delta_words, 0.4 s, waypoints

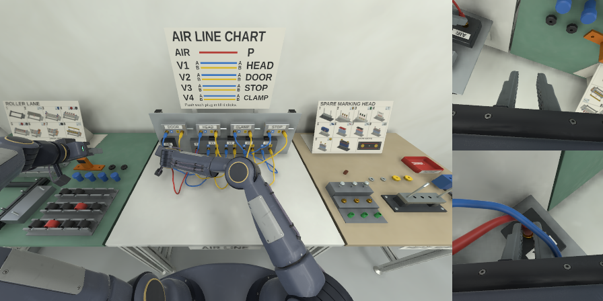R -310 550 587, -39 56 73, -82 -57 0, 14. L -509 398 428, 0 66 75, -97 19 -17, 25. Base. Camera 626, 0 67 74, 100 0 0

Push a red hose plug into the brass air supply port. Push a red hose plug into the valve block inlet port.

R away 4 tipaway 1 close 14 L left 2 down 2 away 2 tipaway 0 B500500500
